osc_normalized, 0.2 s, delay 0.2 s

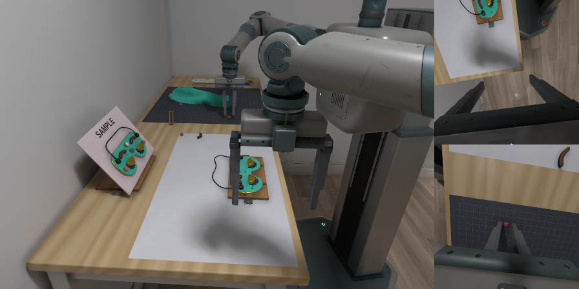R 385 -392 33, 0 0 -100, 98 -21 0, 27. L 457 423 183, 0 0 -100, -97 24 0, 128. Base. Camera 621 823 516, -13 -88 -47, -99 15 0

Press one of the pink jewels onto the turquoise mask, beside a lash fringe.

[-0.001, 0.002, -0.022, 0.000, 0.000, 0.000, 0.58, 0.000, 0.000, 0.000, 0.000, 0.000, 0.000, -1.00, 0.000, 0.000, 0.000]
